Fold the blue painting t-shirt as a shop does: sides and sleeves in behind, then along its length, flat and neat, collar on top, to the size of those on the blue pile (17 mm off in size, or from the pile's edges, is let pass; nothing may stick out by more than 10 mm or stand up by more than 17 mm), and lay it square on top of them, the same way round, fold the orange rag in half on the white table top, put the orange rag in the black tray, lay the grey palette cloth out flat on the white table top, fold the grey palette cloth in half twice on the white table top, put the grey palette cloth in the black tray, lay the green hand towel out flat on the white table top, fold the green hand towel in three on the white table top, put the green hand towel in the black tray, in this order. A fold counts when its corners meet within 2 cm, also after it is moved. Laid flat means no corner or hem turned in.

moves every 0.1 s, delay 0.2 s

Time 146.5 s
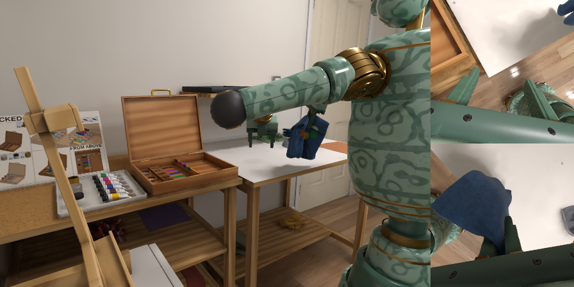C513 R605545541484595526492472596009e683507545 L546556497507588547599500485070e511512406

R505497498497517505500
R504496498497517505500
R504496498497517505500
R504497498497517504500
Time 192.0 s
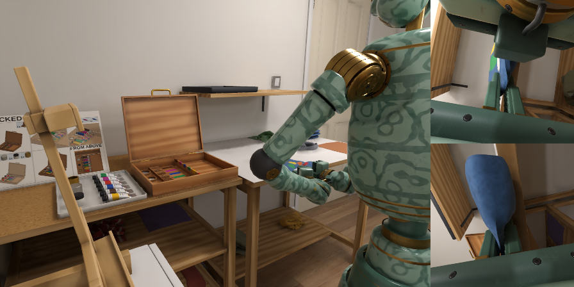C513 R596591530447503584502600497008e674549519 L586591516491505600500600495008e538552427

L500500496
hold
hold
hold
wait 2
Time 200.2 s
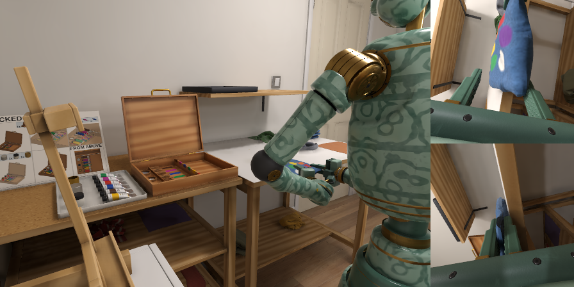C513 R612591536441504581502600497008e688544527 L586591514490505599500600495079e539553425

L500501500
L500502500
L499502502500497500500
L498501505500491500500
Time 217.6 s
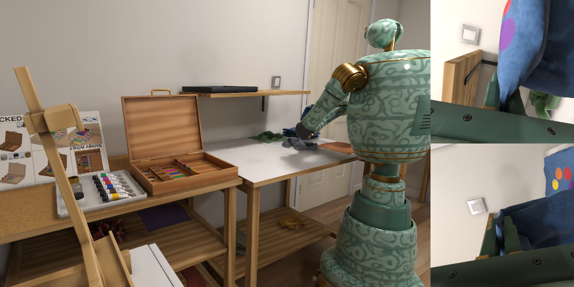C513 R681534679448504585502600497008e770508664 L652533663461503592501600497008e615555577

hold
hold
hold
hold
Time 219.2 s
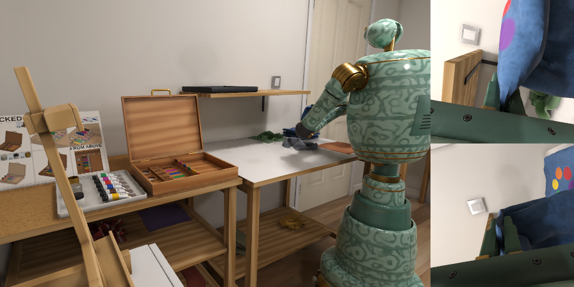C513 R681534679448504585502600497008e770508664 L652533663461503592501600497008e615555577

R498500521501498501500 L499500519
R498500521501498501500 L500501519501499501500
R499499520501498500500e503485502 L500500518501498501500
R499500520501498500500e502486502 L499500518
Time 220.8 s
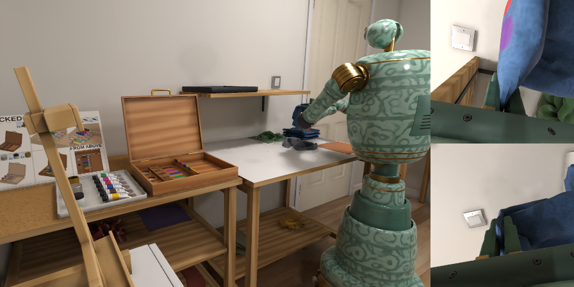C513 R674535713442500581500600500008e767495667 L645535695453500588500600500008e621546595

R491500521 L491500520500499500500e501488511
R491500520500499500500 L491501520
R490500519 L490500519
R490500518e484499500 L489500518
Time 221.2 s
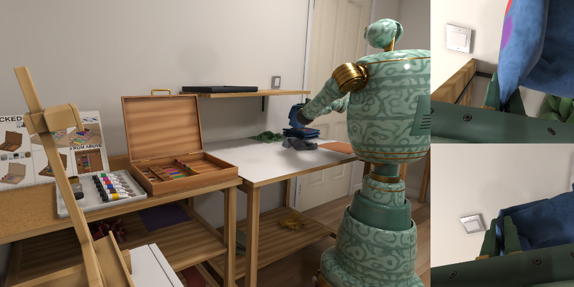C513 R669535723440500580500600500008e762495667 L641535704452500588500600500008e621541599

R489500517 L488500516
R489499517 L489499516
R489500517 L489501517
R490500517 L489500517
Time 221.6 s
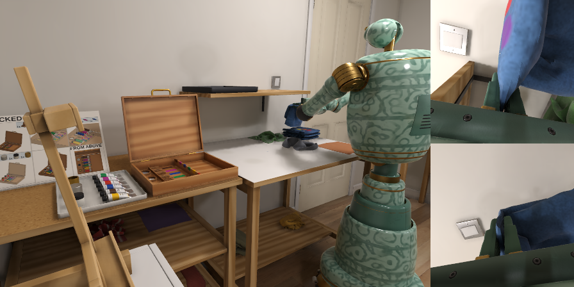C513 R665535731440500580500600500008e756495667 L636535712452500588500600500008e622536603

R489500517 L489500517
R489500516e486510498 L489499517
R490500517 L489500517
R490500517 L489500517
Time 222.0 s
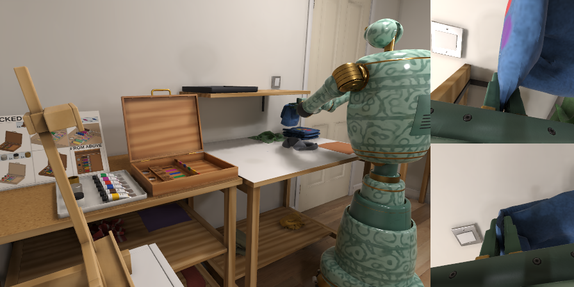C513 R660536738440500580500600500008e749497666 L631536720452500588500600500008e624532607

R489500517 L489500517
R490500515 L490500515
R494499510 L493499509
hold
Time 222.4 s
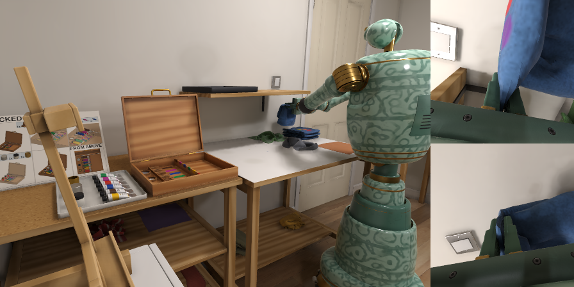C513 R655536746440500580500600500008e741502665 L626536727452500588500600500008e627527611

hold
hold
hold
L500500500
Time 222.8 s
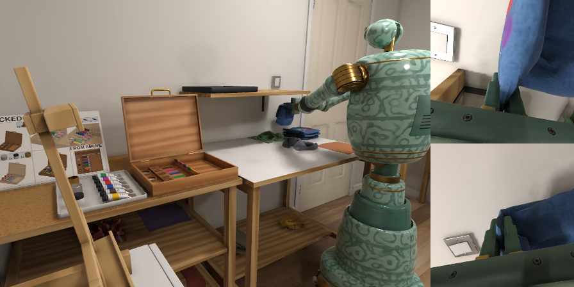C513 R654536748440500580500600500008e738503664 L625536729452500588500600500008e629525613

hold
hold
hold
hold
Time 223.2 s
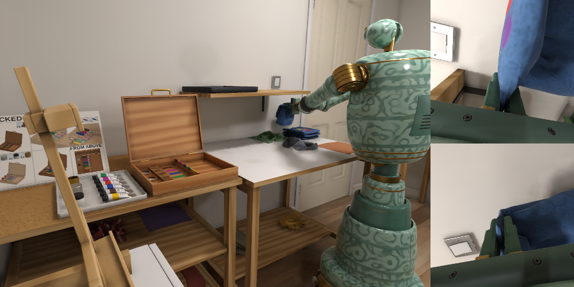C513 R654536748440500580500600500008e738503664 L625536729452500588500600500008e629525613

hold
hold
hold
hold
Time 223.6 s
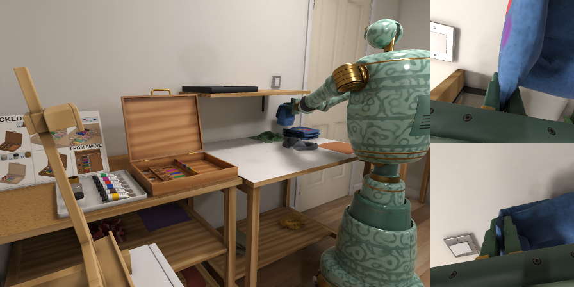C513 R654536748440500580500600500008e738503664 L625536729452500588500600500008e629525613

hold
hold
hold
hold
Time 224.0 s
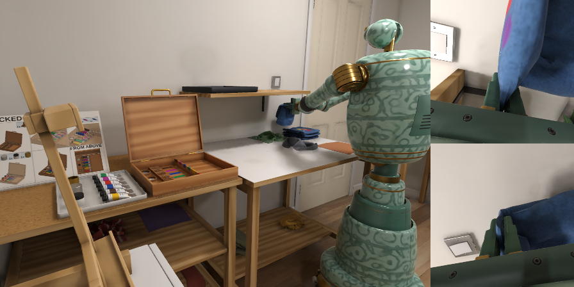C513 R654536748440500580500600500008e738503664 L625536729452500588500600500008e629525613

hold
hold
hold
hold
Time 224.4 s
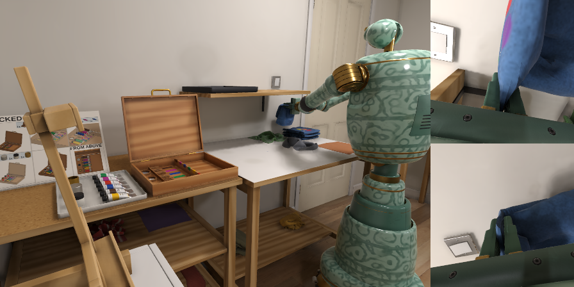C513 R654536748440500580500600500008e738503664 L625536729452500588500600500008e629525613

hold
hold
hold
hold
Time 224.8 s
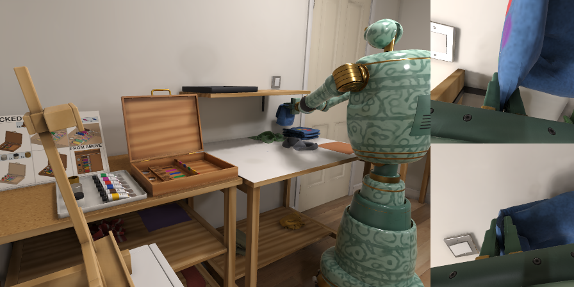C513 R654536748440500580500600500008e738503664 L625536729452500588500600500008e629525613

hold
hold
R501505499 L501505498
R502511498 L501510497
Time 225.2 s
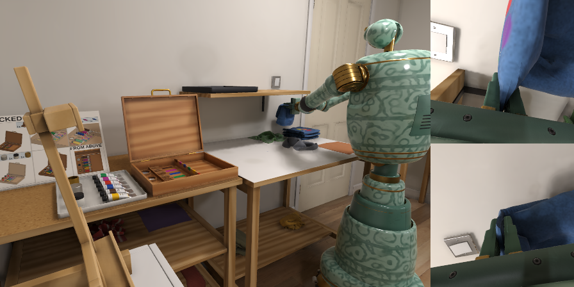C513 R654536748440500580500600500008e738503664 L625536729452500588500600500008e629525613

R502514498 L501513497
R501513498 L501513498
R501513497 L501513497
R502513497 L501513496
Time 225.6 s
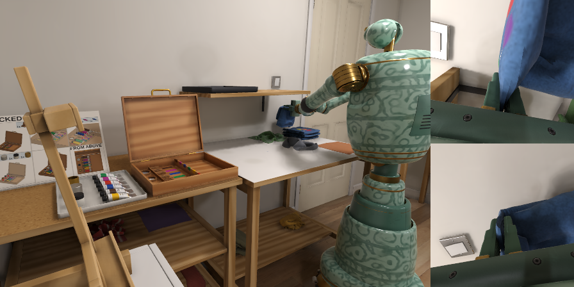C513 R654541747440500580500600500008e737506663 L626541728452500588500600500008e630526612

R504510494 L503510493
R507506490 L505507490
R508505488e512496503 L506505488
R508505488 L507504487
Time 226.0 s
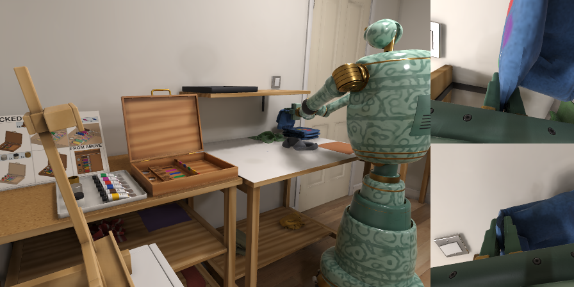C513 R655546746440500580500600500008e737510662 L627546726452500588500600500008e632529611

R508505489 L507505487
R508505489 L507506488e494507494
R507505489499500500500 L507505489500500500500
R507505489499500499500 L506504489499500499500
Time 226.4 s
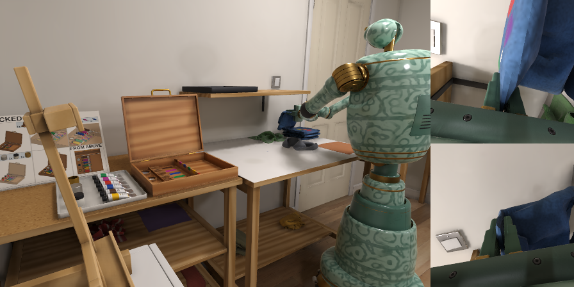C513 R659548741440500580500600500008e743509664 L629548721452500588500600500008e629533608

R507505490498500499500 L506505489498500499500
R507505490498500499500 L506505489498500499500
R507505490498500499500 L506505490498499499500
R506505490498500498500 L506505490498499499500
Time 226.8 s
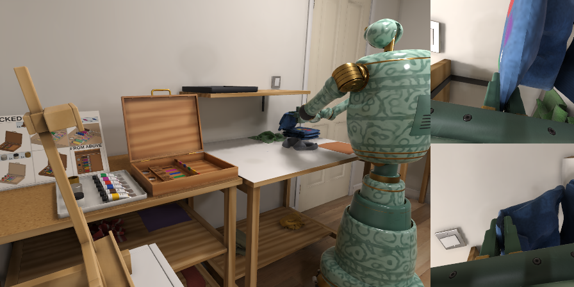C513 R662551736440503580501600498008e748508665 L632551717452503588501600498008e627536605

R507505491 L506505489498500499500
R507505490498500499500 L505505489498500499500
R506506489498500499500 L506507489498500498500
R507506490498500499500e506496501 L507507489498500498500
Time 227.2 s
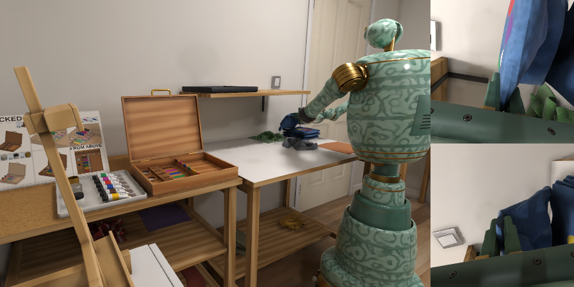C513 R665554732440506580504600495008e752508665 L635553712452506587503600494008e626539603

R507508489497500498500 L507507489498500498500
R507507489497500498500 L506507489498500498500
R507508489498500498500 L506507488497500499500
R507507490498500499500 L507507489497500499500
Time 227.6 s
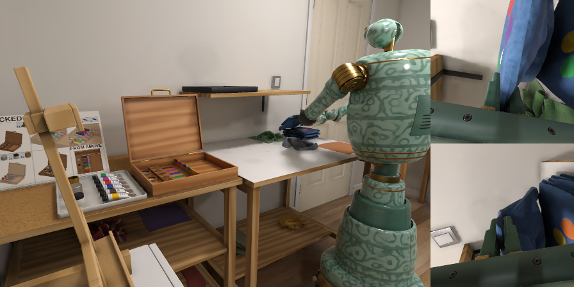C513 R667557728440511580506599491008e755507666 L638556708452511587506599491008e626542600

R504504494 L504504493
R502501498
hold
hold
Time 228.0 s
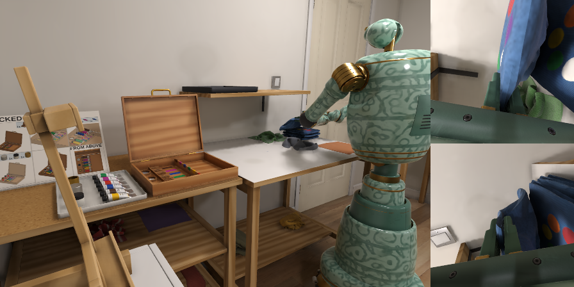C513 R670559724440513579507599489008e758507666 L640559705452514587507599488008e626545597

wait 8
R502503497 L503503497
R504507495 L505507495
R506509494 L505509493
R506508494 L505508494
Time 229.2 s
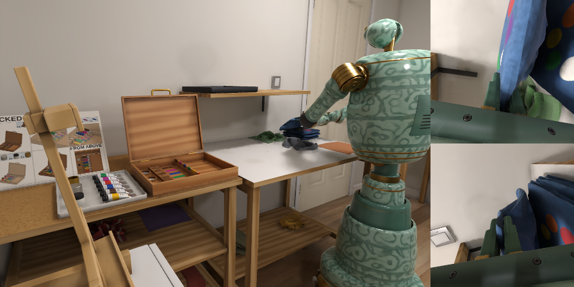C513 R670560724440513579507599489008e758508665 L641560704452514587507599488008e626545597

R505508494 L505508494e501502498
R505508494 L504508494
R504508494 L503508494
R503508495 L503508495
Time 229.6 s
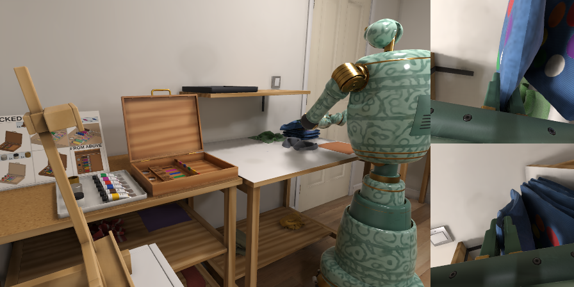C513 R672564721440513579507599489008e760510665 L643564702452514587507599488008e627547596

R503508496 L503507496
R504508496 L503508496
R503507496e499501500 L503508495
R503507496e498501500 L503508495
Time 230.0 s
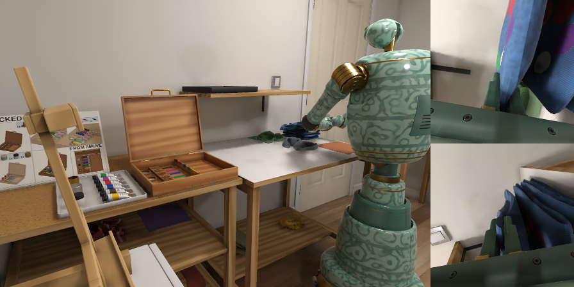C513 R674568719440513579507599489008e761513664 L644567700452514587507599488008e628548595

R502507497e499503499 L502507497
R502507498e499505498 L501506498
R501507499e499505498 L501507498
R501506498 L501507498
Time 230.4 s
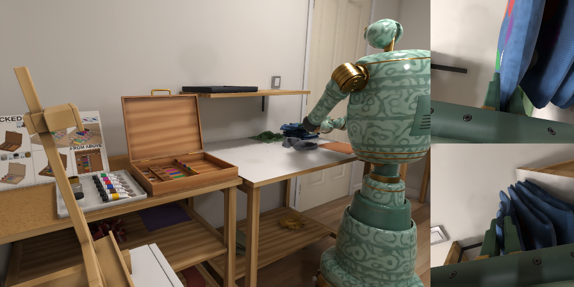C513 R675571718440513579507599489008e760515664 L645571699452514587507599488008e629549594

R500504498 L501504498
hold
hold
hold
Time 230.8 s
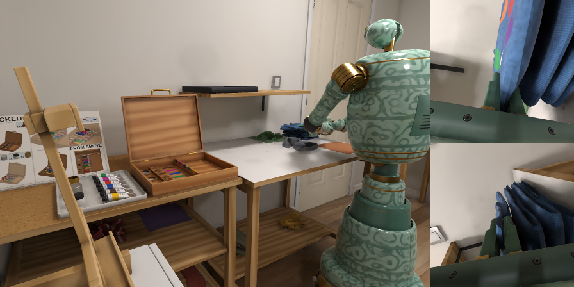C513 R675574718440513579507599489008e760517663 L646573698452514587507599488008e630550593

hold
R501499500 L500499500
R503497499500502499500 L501498501500502500500
R505496498499504499500 L502496502500504500500
R505495498499505500500 L502495502500505500500
R505495499500505500500 L502495503500504499500
R504499499501504500500 L501498503500503500500
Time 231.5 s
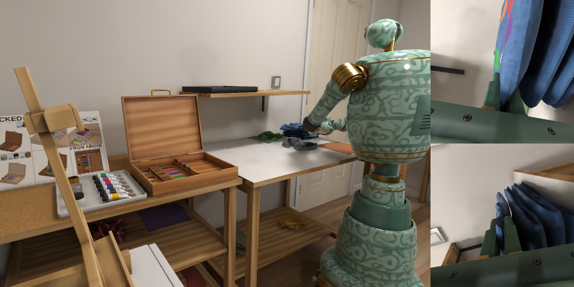C513 R676573717443514581508599488008e760516663 L646573699455514588507599488008e629550593

R503502500 L501502503500503500500
R502505501500502500500 L500505502
R501504501 L500505502500502500500
R501502500
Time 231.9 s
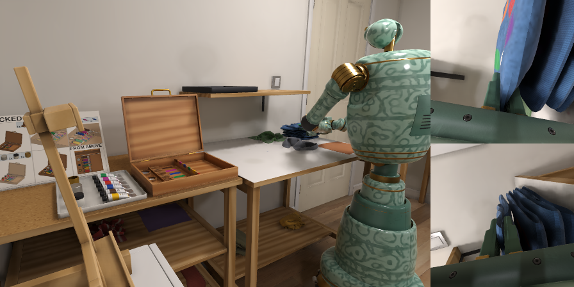C513 R678572717447514584507599488008e761517663 L647572700459514590506599488008e627549594

hold
hold
hold
hold
hold
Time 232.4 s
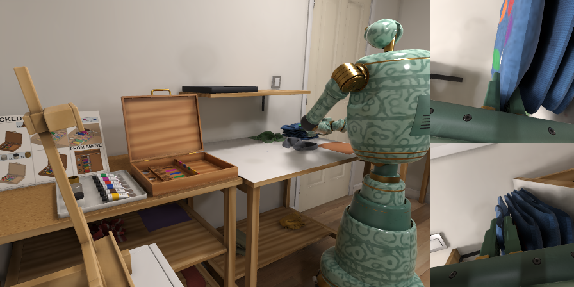C513 R678574717448514584507599488008e760518662 L647573701461514591506599488008e627548594

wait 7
R503499501 L502499501
R505498502 L505498502
R507497502 L507497502
R507497502 L507497502
R506498502 L506498502
R506498502 L505498502
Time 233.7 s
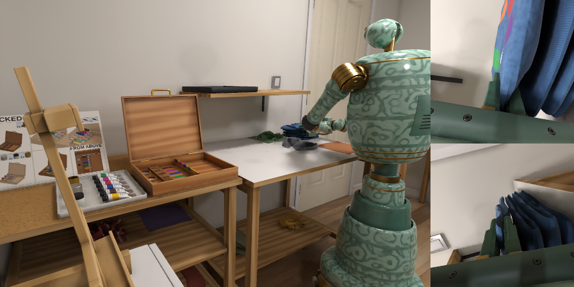C513 R680573718448514584507599488008e762518663 L648573702461514591506599488008e628548595

R502499501 L502499500500499500500
R498501499 L498500497
R495502498500499500500 L495501496500499500500
R494501498 L494502496500499500500
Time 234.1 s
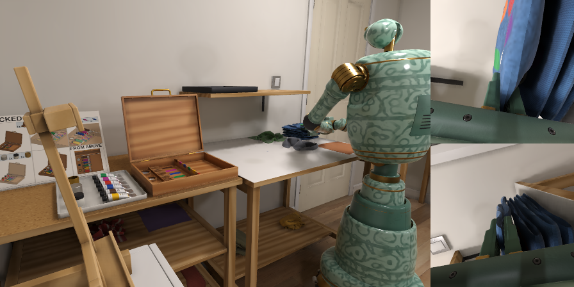C513 R681572719448514584507599488008e764517663 L650572702460514591506599488008e630548596

R495501498500499500500 L495502497500499500500
R495501498500499500500 L496501497500499500500
L498500498500499500500
L499500498
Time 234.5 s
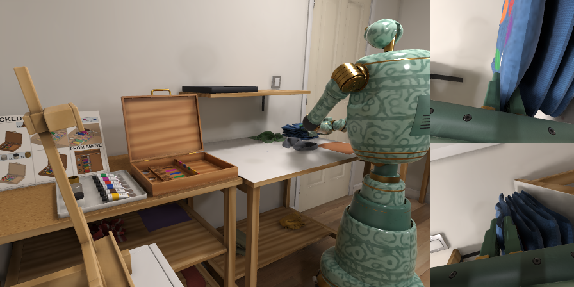C513 R679573718447514584507599488008e762518662 L648573701459514590506599488008e629549595

L500500499
hold
R500499499 L500499500
R500495499e499494502 L500495499
R499492499 L499491499
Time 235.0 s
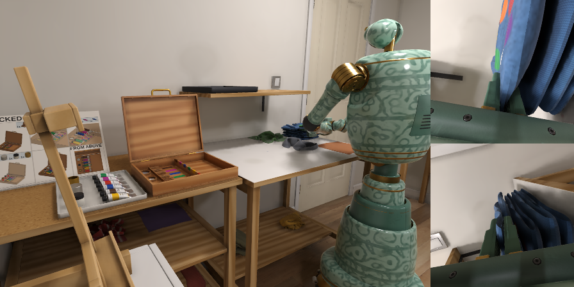C513 R678574718447514583507599488008e762518662 L648574701458514590506599488008e629549594

R499494499 L499493499
R500497500
hold
hold
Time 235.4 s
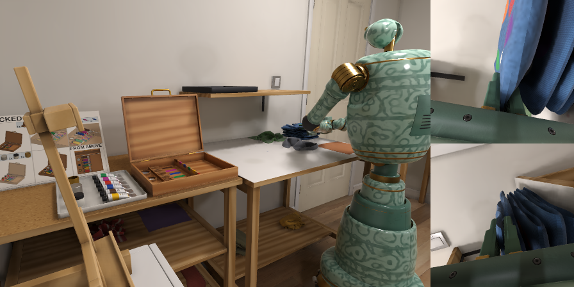C513 R678572718447514583507599488008e761516663 L647571700459514590506599488008e628549594

R500500499500500500520 L500499499500500500520
hold
hold
hold
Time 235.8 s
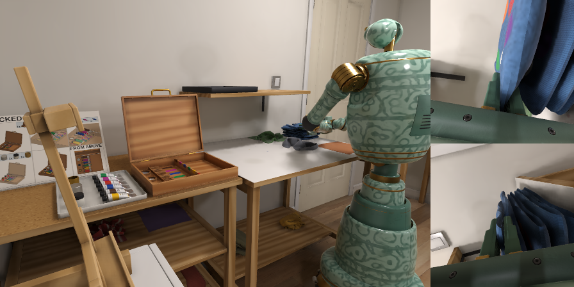C513 R678571718447514583507599488016e762516663 L647571700458514590506599488019e628549594

R500499500 L499500499
R502499501 L498500498
R505499502 L496500497e494498500
R506499502 L495499497
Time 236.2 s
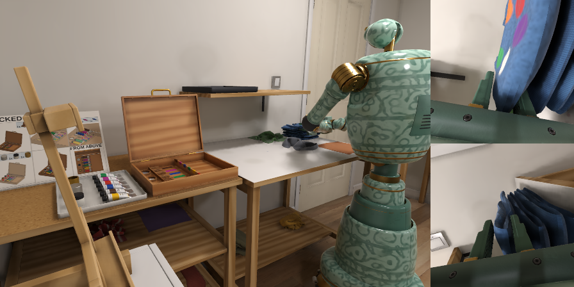C513 R678572718447514583507599488028e762516663 L647571700458514590506599488028e628549594

R506499502 L495499497
R506500502 L495500496
R506500502 L494500496
R508499503 L494499495
